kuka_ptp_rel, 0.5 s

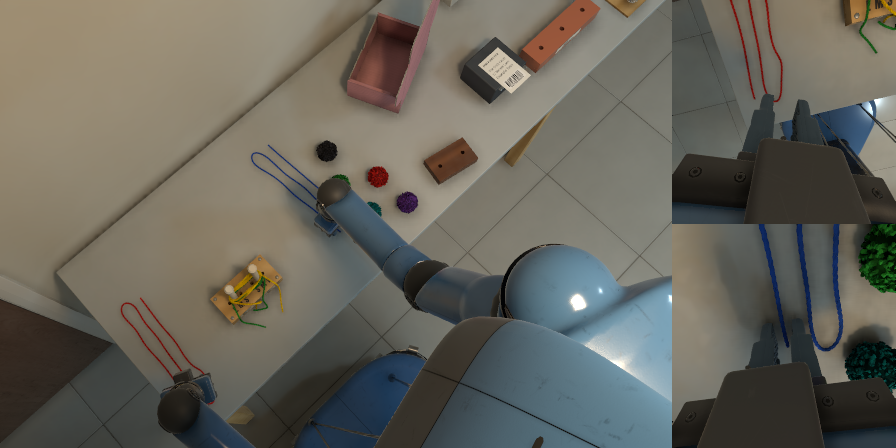R joints 6 17 55 0 -72 -11, 509 -259 814, 0 0 -100, 10 -99 0, 17. L joints 6 -10 113 8 -89 -29, 426 221 968, 25 -11 -96, -40 -91 0, 22. Torso joints 845. Base. Camera 156 73 2366, 22 -21 -95, -69 -72 0

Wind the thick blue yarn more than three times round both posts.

R: PTP_REL {A1 0.03, A2 0.33, A3 -1.00, A4 0.03, A5 0.64, A6 -0.04}
R: GRIP(0.3)
L: PTP_REL {A1 -0.02, A2 0.06, A3 -0.06, A4 -0.01, A5 -0.01, A6 0.02}
